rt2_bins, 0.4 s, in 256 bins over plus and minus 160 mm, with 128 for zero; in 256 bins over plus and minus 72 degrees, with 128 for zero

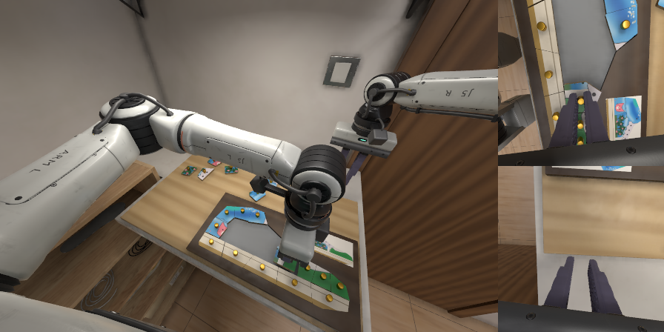R 565 -166 95, 0 0 -100, 27 96 0, 24. L 323 -30 52, 0 0 -100, 99 -13 0, 11. Base. Camera 151 20 463, 72 18 -67, 24 -97 0

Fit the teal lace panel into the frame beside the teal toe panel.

0 128 128 128 128 128 128 208 127 125 122 127 127 132 255 128 128 128
